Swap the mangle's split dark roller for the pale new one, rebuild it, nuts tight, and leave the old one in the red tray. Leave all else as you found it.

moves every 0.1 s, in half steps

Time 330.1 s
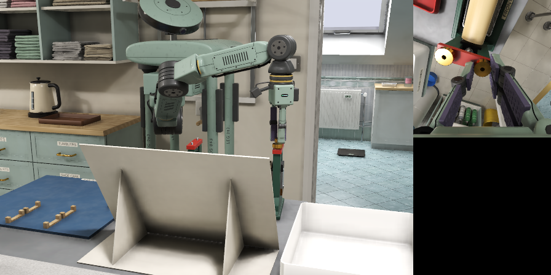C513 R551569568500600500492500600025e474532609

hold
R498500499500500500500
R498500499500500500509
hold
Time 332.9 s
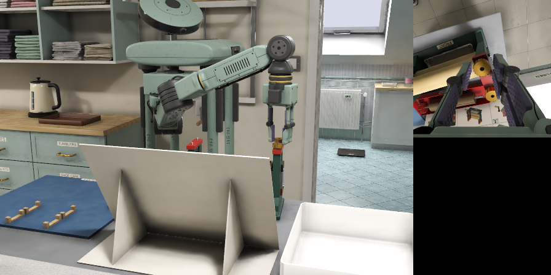C513 R551569568500600500584500445034e476545603

R502500501500388500500
R500498500500388500500
R500500500500394500489
R500500500500434500500
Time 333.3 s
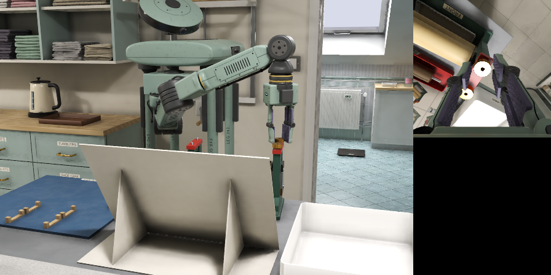C513 R551569568500600500593500536034e476545603

R500500500500480500500
hold
R500500500500508500500
R500500500500548500500
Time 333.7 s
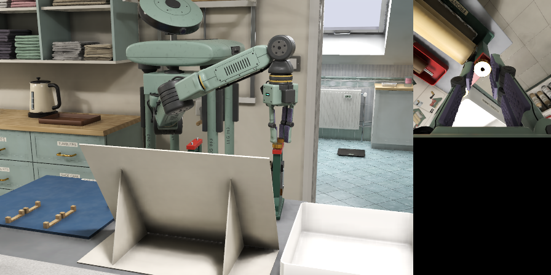C513 R551569568500600500590500543025e476545603

R500500500500590500496
R500500500500610500500
R501500498500610500500
R501500498500612500500
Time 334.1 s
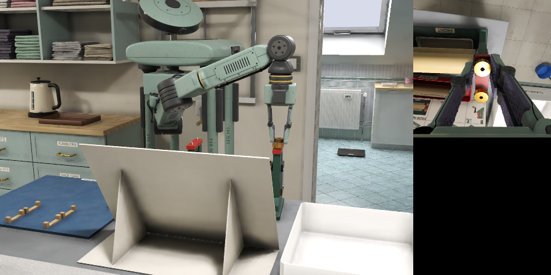C513 R551569568500600500595500469025e476543604

R501500498500612500500
R501500498500612500500
R501500498500612500500
R501500498500614500500
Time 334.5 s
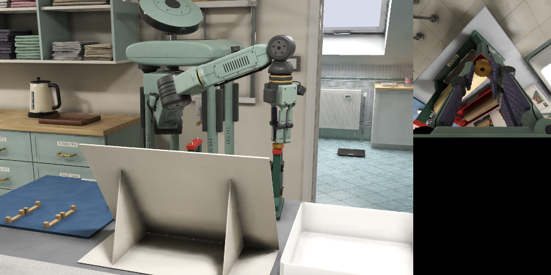C513 R550569569500600500539500408025e475541605

R502500497499614502500
R502500497499614502500
R500500496498610499500
R500500496498612499500
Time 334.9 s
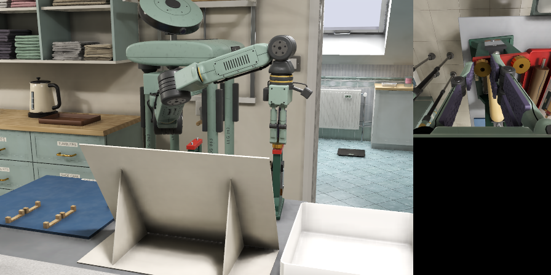C513 R551569569500600501457501410025e475538606

R500500496497614501500
R500500496497612501500
R499500497498614499500
R498500496498614499500
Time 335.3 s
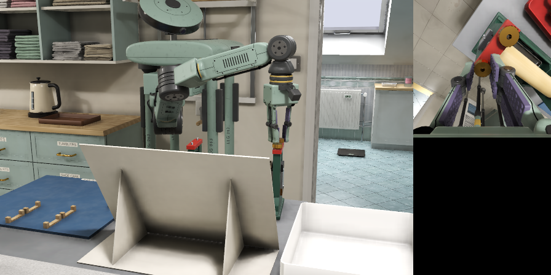C513 R551569569500600500404500474025e474535608

R498500496500614500500
R499500497500612500500e500500500
R499500497499612502500
R499500497499612502500e503500499
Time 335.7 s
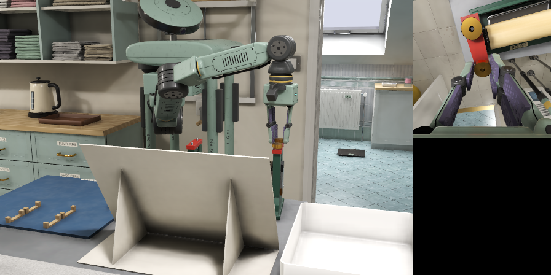C513 R551569569500600500412500547025e474533608

R498500499500614500500e498506496
R498500499500612500500
R498500499500606500500
R498500499500566500500
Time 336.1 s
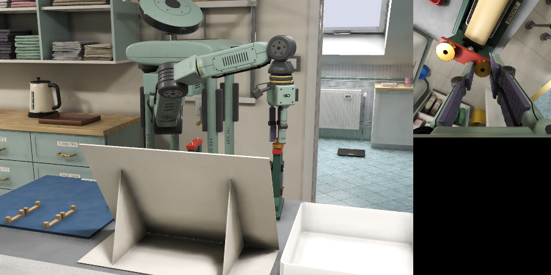C513 R551569568500600500485500599025e474532609

hold
R500500500500504500500
hold
hold
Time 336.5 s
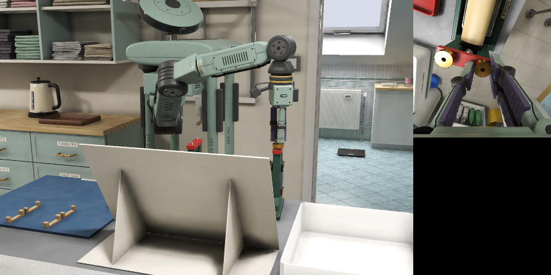C513 R551569568500600500496500600025e474532609

R498500499500498500510
R498500499500498500509
hold
hold
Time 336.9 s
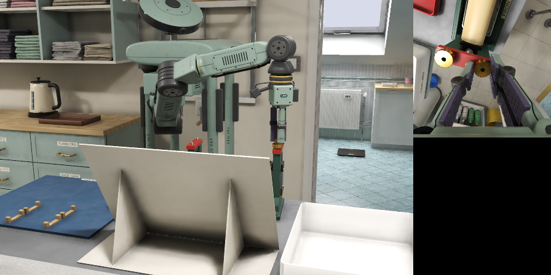C513 R551569568500600500495500600025e474532609

hold
hold
hold
R502500501
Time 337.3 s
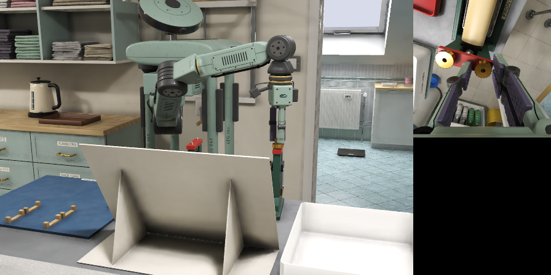C513 R550569568500600500495500600034e474532609

R502500501500494500500
R500500500500454500500
R500500500500412500500
R501502498500396500500
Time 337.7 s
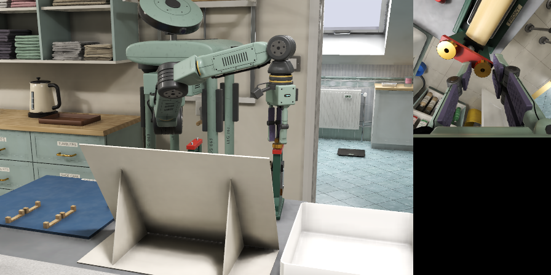C513 R551569568500600500461500592034e474533608

R500502500500392500500
R500500500500392500500
R500500500500390500500
R500500500500390500500
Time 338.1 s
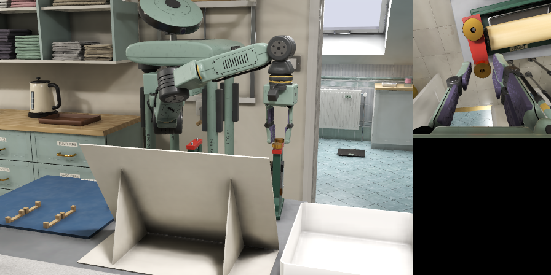C513 R551569568500600500406500534034e474537606

R500500500500390500500
R500500500500390500500
R500500500500392500500
R500502500500390500500
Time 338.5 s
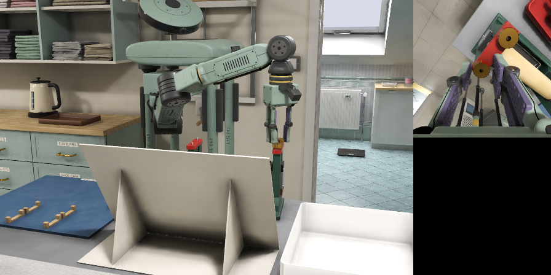C513 R551569568500600500412500452034e475540605

R500500500500392500500
R500500500500392500500
R500500500500390500500
R500500500500388500500
